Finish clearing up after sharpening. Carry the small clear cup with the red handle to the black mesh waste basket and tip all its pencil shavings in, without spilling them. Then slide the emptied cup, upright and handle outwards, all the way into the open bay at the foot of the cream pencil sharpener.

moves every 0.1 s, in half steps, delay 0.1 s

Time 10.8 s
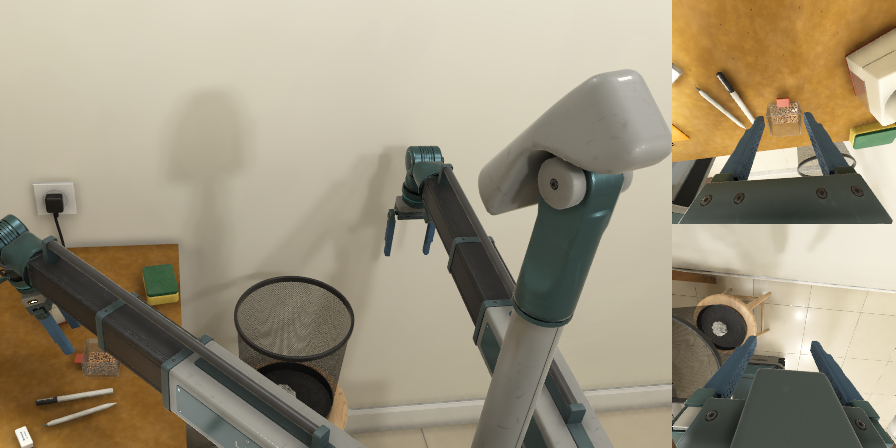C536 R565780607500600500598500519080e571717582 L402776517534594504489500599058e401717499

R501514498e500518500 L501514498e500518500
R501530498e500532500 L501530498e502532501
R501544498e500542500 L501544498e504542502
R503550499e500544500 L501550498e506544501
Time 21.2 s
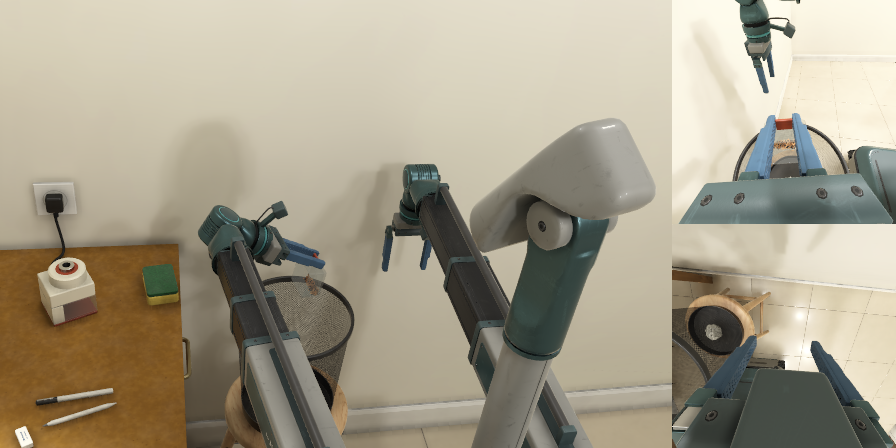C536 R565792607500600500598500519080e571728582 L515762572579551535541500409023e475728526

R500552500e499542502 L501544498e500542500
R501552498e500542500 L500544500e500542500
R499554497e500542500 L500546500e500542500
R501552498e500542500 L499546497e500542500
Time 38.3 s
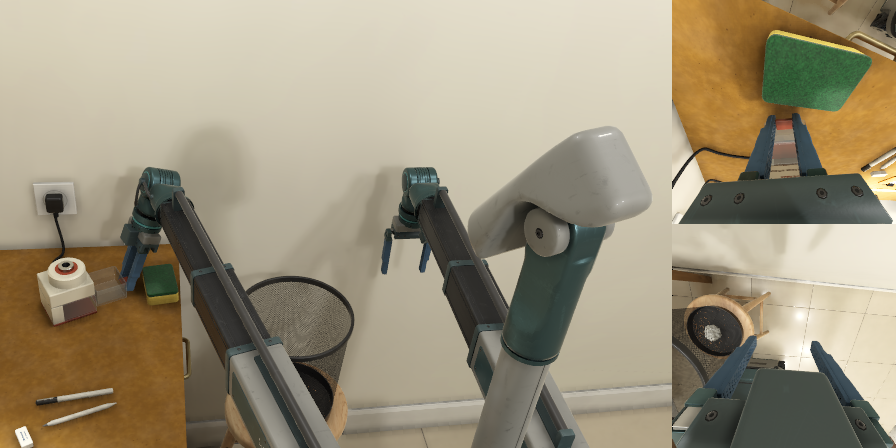C536 R565793607500600500598500519080e571730582 L413789573471594481557501418023e443730562

L492496492
L491494492
L492494492
L492494492
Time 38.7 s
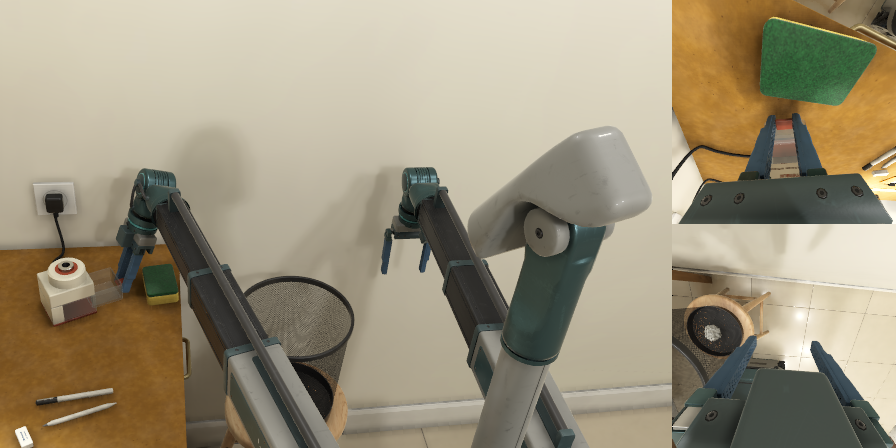C536 R565793607500600500598500519080e571730582 L411789571471594481557501418023e442730560

L492494492
L492496492
L492496492
L492496494
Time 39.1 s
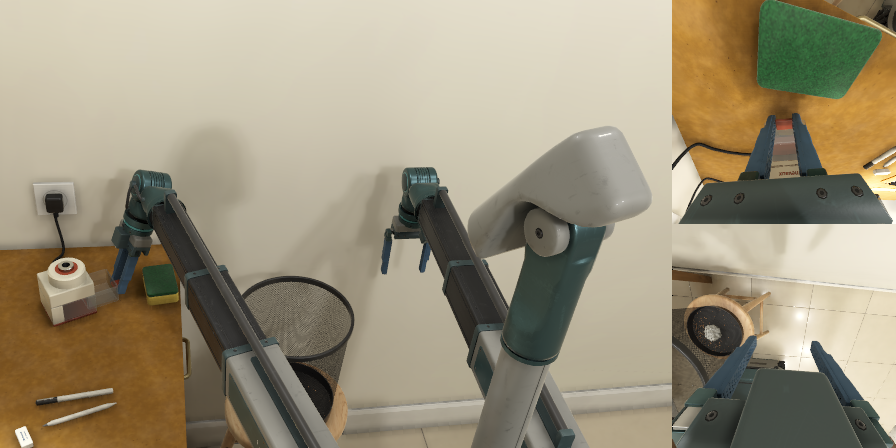C536 R565793607500600500598500519080e571730582 L409789570471594481557501418023e440730559

L492496494
L492496492
L492496492
L492496492
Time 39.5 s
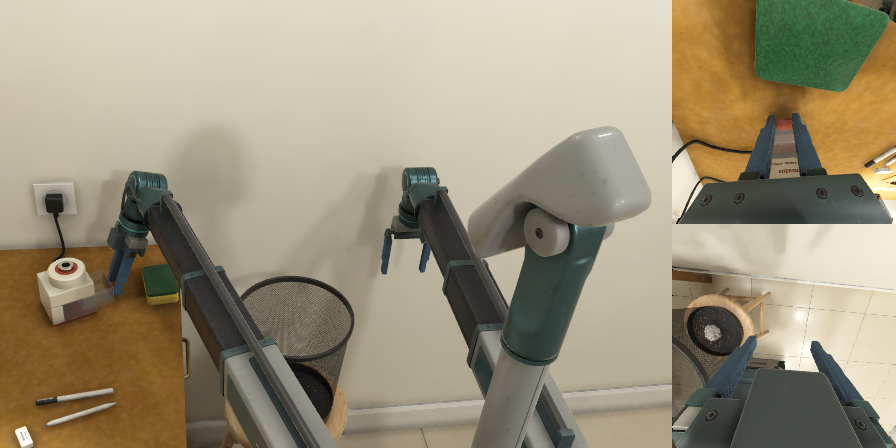C536 R565793607500600500598500519080e571730582 L408789568471594481557501418023e438730558

L492496492
L492496492500500500500
L492496492
L492496492
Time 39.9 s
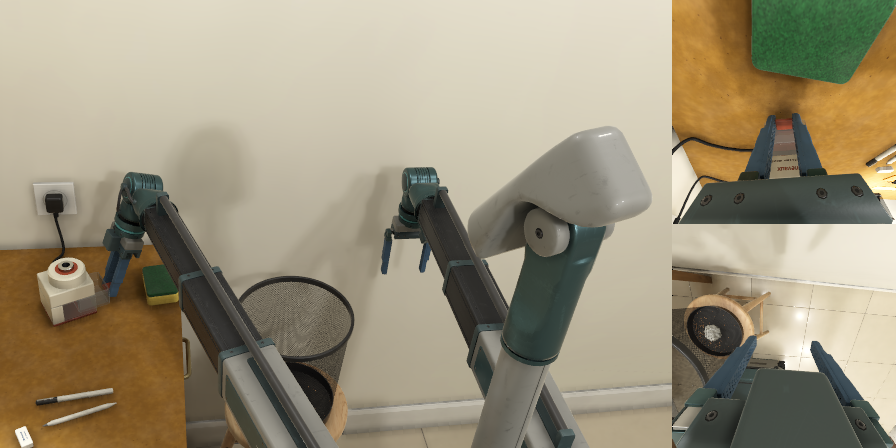C536 R565793607500600500598500519080e571730582 L406789567471594481557501418023e437730557

L492496494
L492496494
L492496492
L492496492500500500500
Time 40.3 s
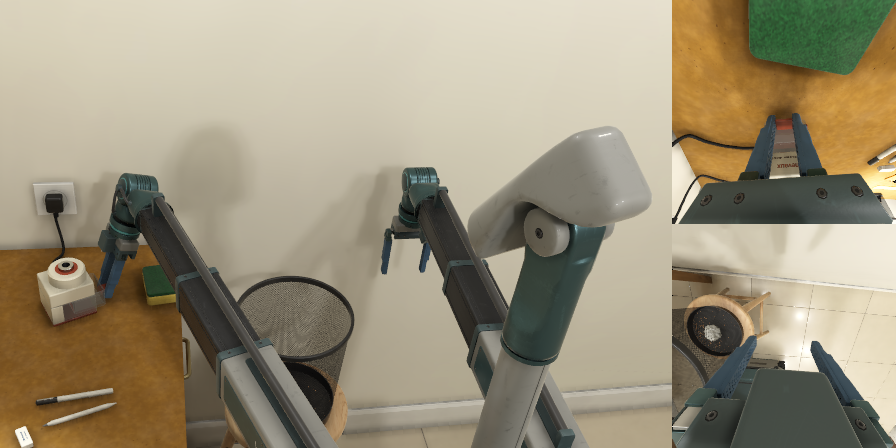C536 R565793607500600500598500519080e571730582 L404789566471594481557501418023e435730556

L492496492
L492496492
L492496492
L492496492
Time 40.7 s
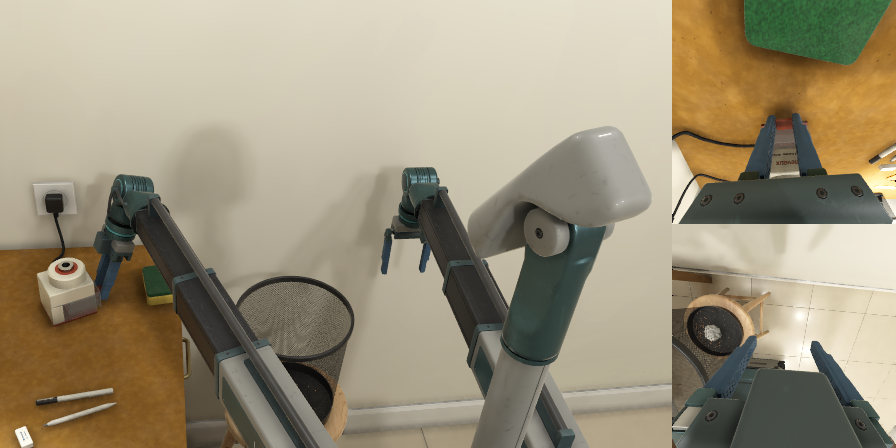C536 R565793607500600500598500519080e571730582 L402789564471594481557501418023e433730555

L492496492
L494496493
L497496497
L499496497500500500500
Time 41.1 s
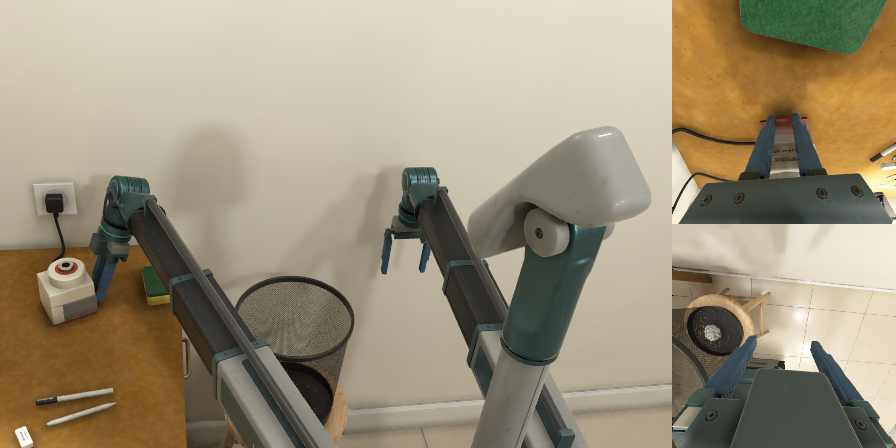C536 R565793607500600500598500519080e571730582 L400789563471594481557501418023e431730553

L499496497
L499496497
L499496497
L497496497
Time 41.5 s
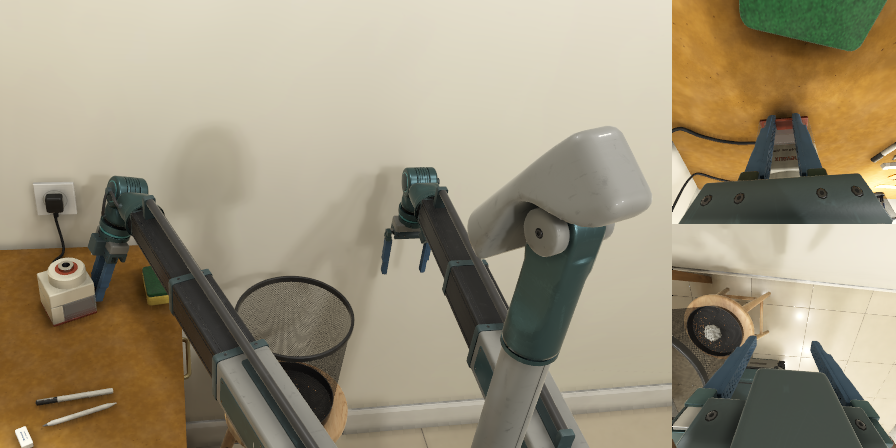C536 R565793607500600500598500519080e571730582 L400790563472594481557501418023e431730553

hold
L499496497
L498496495
L501496498
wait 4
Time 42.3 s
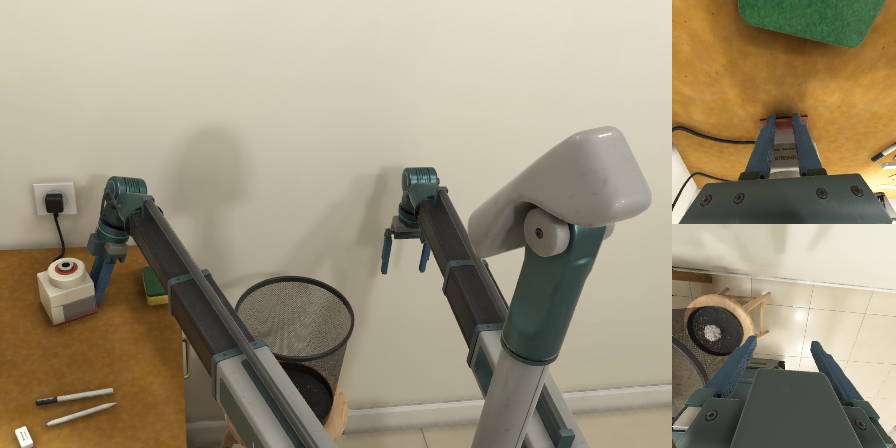C536 R565793607500600500598500519080e571730582 L399790563472594481557501418023e430730553

hold
hold
L501496498500500500523
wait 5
L502496501
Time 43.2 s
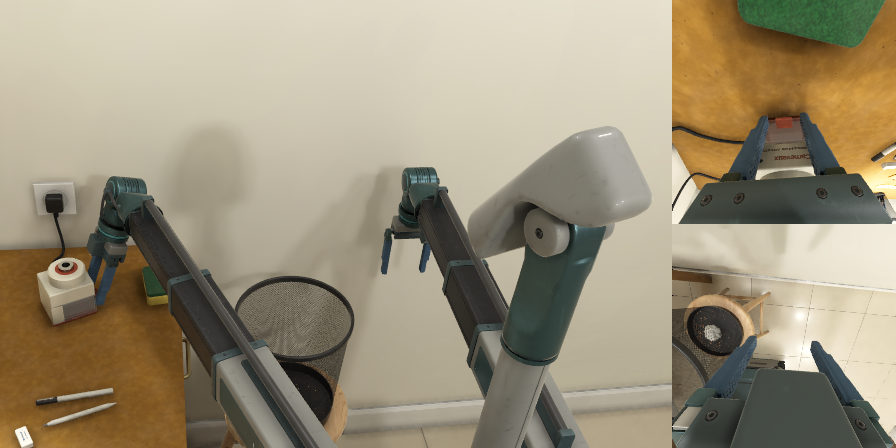C536 R565793607500600500598500519080e571730582 L399790563472594481557501418046e430730553

L511496505
L523496512
L536496522
L542496529
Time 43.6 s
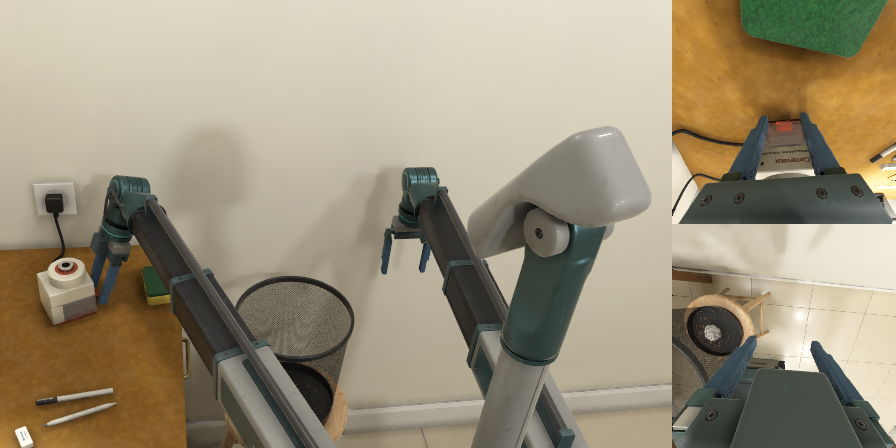C536 R565793607500600500598500519080e571730582 L402790564472594481557501418046e432730554

L529496519
L511496505
L501496498
hold
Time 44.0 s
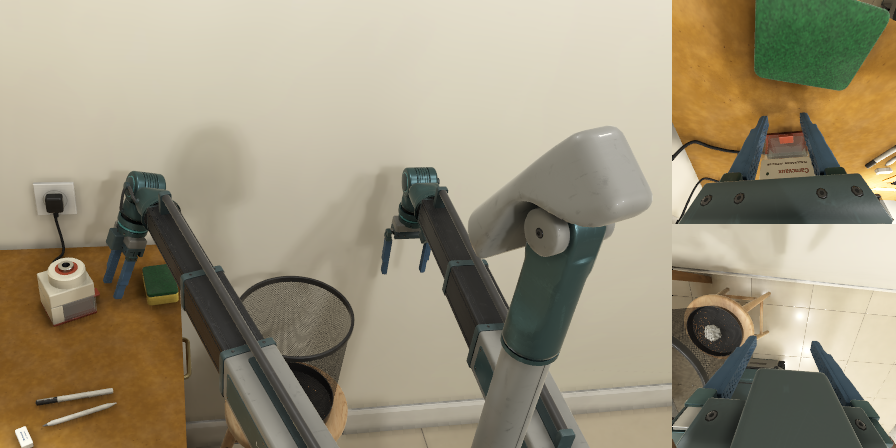C536 R565793607500600500598500519080e571730582 L407790568472594481557501418046e438730558

L500494500
R501486498e499492502 L501486498e499492502
R501472498e499476502 L501472498e500476500
R501456498e499464502 L501456498e501464503
R501444498e499458502 L501444498e503458503
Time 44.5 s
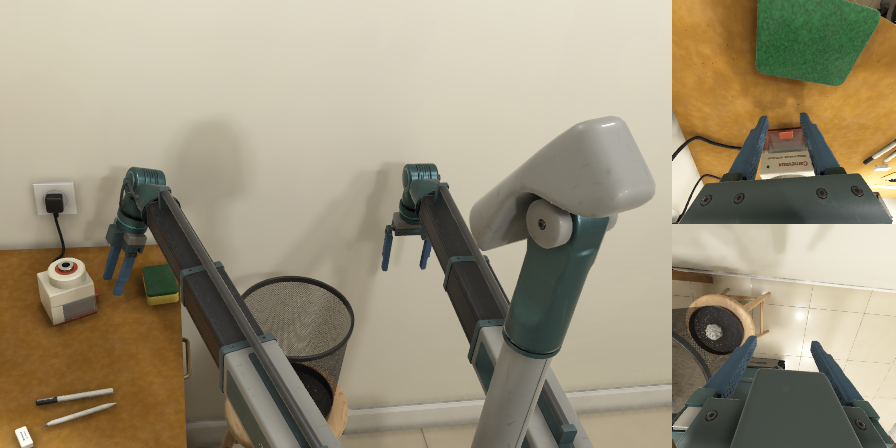C536 R565790607500600500598500519080e571728582 L407786568472594481557501418046e438728558

R501440498e499456502 L501440498e507456505
R500440500e499458502 L501440498e505458504
R500440500e499458502 L501442498e503458503
R501442498e499458502 L501444498e501458503
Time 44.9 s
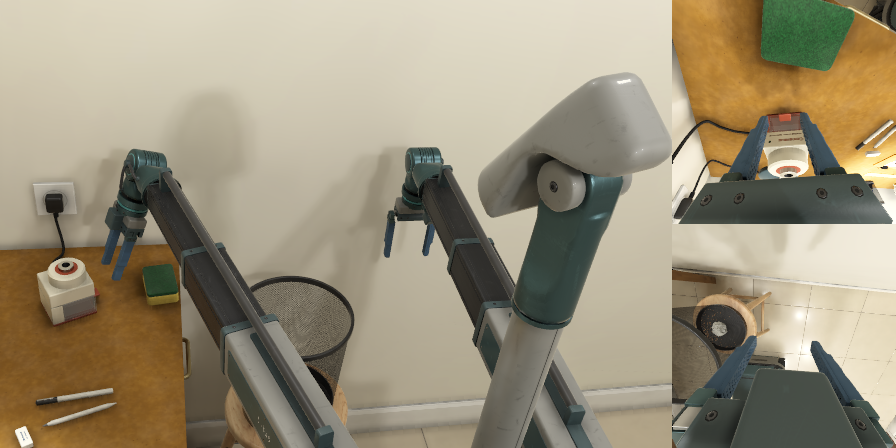C536 R565780607500600500598500519080e571718582 L407775568470593480557501418046e438718558

R501446498e500458500 L501448498e497458501
R501456498e499460502 L501458498e494460498
hold
hold
